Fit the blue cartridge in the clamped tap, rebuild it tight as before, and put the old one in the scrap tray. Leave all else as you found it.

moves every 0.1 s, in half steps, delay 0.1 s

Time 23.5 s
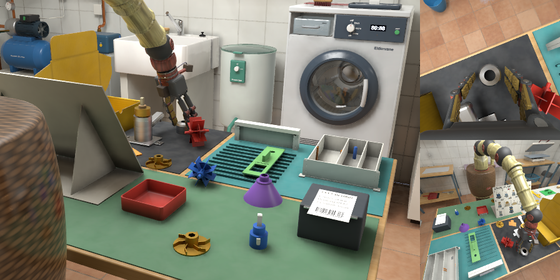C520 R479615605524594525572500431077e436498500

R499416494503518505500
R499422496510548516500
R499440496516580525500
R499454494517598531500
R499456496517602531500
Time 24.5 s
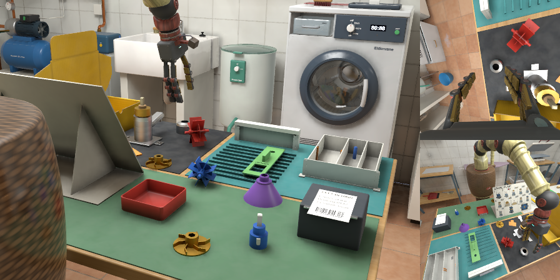C520 R479587604518597519437526426077e436479498

R489470486514604525491
R486474485512604524500
R481476482512604524500
R479480480511606522500
R476484475511606522500
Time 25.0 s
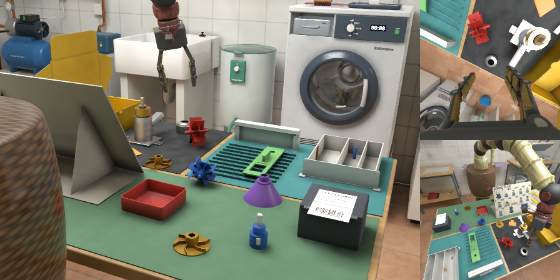C520 R475581601513598514401512512073e436474497

R471486474509606521500
R469488472507606521500
R469490472507606521500
R469490472507606519500
R468492470506606517500
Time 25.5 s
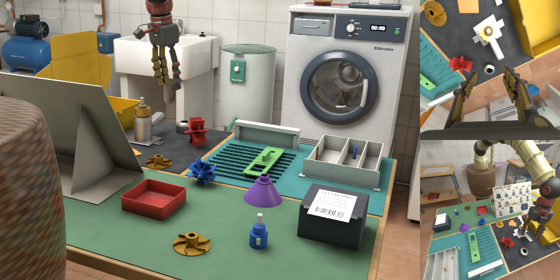C520 R468579596509599511444496583068e434468495

R469490472504608516500
R469490472504608516500
R469490472502608516500
R469490472501608514500
R471490472501608512500
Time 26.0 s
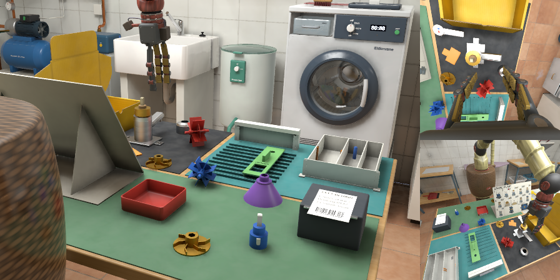C520 R459577589505600506546493588068e431460493

R468492470500606510500
R469494472498606511500
R469504474498606511500
R473520473498600509500
R481544480497572505500
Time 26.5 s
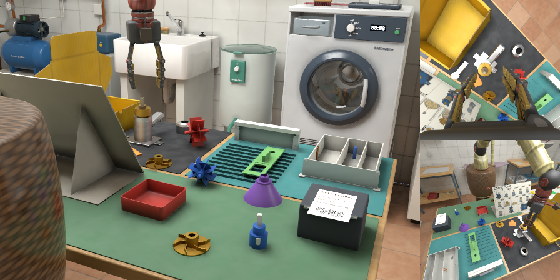C520 R452579582501600501599499514068e428456492

R491560490499538502500
R497566495499514502500
R500558498
R501540498
R501526496502500500460
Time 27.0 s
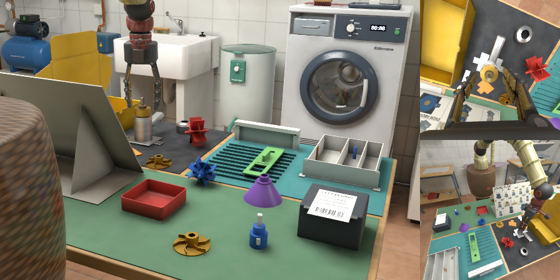C520 R450594581500600500600500496068e429466495

R501510496502500500460
R499500496500500500460
hold
R501496498500500500460
R501498496500500500460
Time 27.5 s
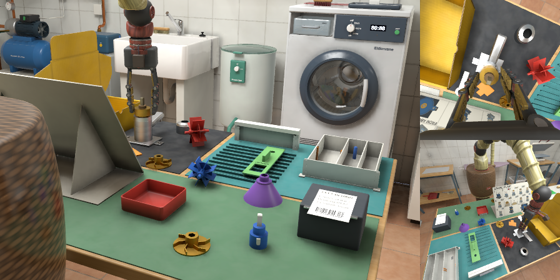C520 R450596581500600500600500496049e428467495

R505498497501500498460
R505498497500500498490
R505498497500500500490
R505498497500500500490
hold
hold
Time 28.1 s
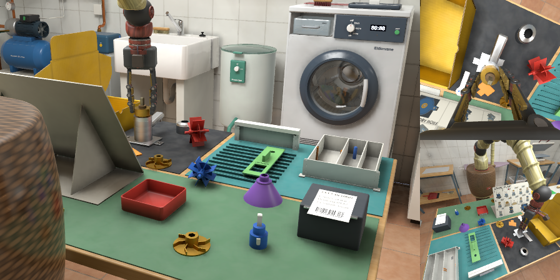C520 R450596581500600500600500496048e428467495

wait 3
R503498497500450498500
R501498498500400498500
R501498496499376496500
R501498496501374496500
R501498498501374496500
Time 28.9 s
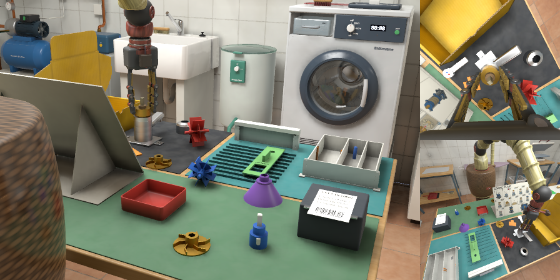C520 R450596581499600500573501568048e428467495

R501498498501374496500
R501498498501374496500
R501498498501374498500
R501498498501374498500
R501498498501374498500
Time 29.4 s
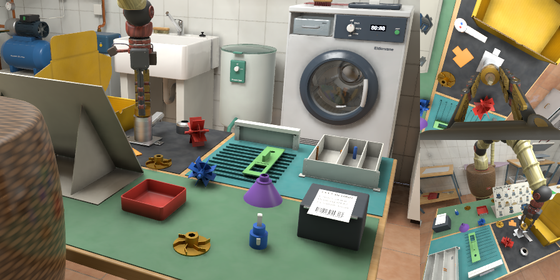C520 R450596581500600500481500598048e428467495

R501498498501374498500
R501498498500374498500
R501498498499374496500
R501498498499374496500
R501498498499376496500
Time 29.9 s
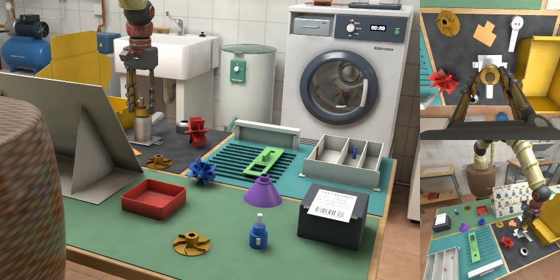C520 R450596581499600501401499514048e429467495

R501498496499376496500
R501498496501374494500
R501498496501374494500
R501496496501374496500
R501496496499374496500
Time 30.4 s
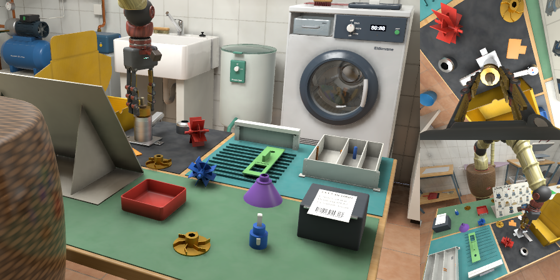C520 R450596581499600500444499417048e429467495

R501496496501374496500
R501496496501374496500
R501496496501374498500
R501496496501374498500
R501496496500376498500
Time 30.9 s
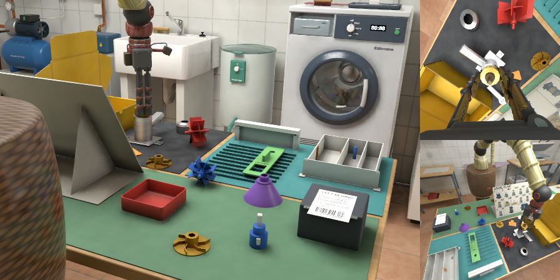C520 R450596581500600500541500409048e428467495

R501496496499384496500
R501496496500424498500
hold
R501496498500494498500
hold
